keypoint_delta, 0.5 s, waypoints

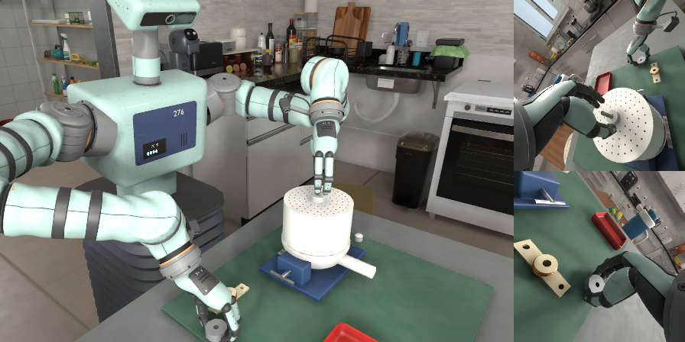R -63 469 448, 0 100 0, 84 0 -54, 30, tips 12 16 104, 20 59 106, 5 59 105. L 118 297 633, 0 100 0, 0 0 100, 42, tips 13 -12 104, 20 -66 105, 6 -67 105. Base. Camera 491, 0 40 92, 100 0 0

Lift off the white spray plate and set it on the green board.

R500497500485501508514501491t500492500i500510500m500510500 L500525500501500484501500516t500493500i500510500m500510500 B500500500
